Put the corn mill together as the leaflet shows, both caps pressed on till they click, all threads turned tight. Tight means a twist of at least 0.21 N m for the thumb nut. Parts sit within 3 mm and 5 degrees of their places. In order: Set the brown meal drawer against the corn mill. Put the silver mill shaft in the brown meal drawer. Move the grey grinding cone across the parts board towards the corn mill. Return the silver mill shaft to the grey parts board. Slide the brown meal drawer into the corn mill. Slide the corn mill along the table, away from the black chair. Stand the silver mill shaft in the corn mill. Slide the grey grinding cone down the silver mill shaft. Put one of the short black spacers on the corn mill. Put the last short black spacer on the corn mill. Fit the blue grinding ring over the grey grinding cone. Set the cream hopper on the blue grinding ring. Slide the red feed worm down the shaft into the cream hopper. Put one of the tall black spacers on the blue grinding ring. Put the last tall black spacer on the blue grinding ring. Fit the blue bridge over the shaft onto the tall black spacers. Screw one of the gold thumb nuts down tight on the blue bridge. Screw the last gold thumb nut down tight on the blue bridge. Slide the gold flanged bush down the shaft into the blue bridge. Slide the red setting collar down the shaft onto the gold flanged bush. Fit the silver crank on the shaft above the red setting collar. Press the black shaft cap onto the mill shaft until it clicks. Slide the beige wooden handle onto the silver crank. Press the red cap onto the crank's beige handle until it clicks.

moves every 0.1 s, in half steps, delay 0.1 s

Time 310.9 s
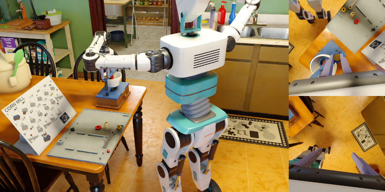C529 R595632710500600500586500551128e655581669 L432687647500600500420500440027e429630573

L497500501500550500500
L497500501502522501500
L500500500
L501500498500500500500
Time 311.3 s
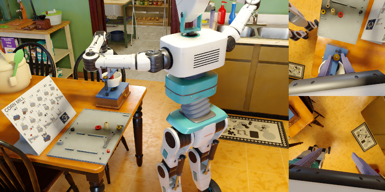C529 R595632710500600500586500551128e655581669 L431687647500600500401500487037e429629573

hold
hold
hold
L500500500500478500500
L500500500500450500500
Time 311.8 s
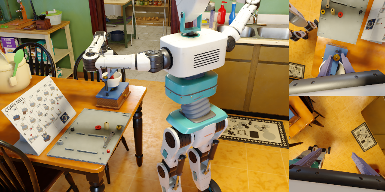C529 R595632710500600500586500551128e655581669 L431687647500600500401500485037e429629572

L500500500500422500500
Re498500499 L500500500500402500500e500496500
L500500500500392500500
L500498500500390500500
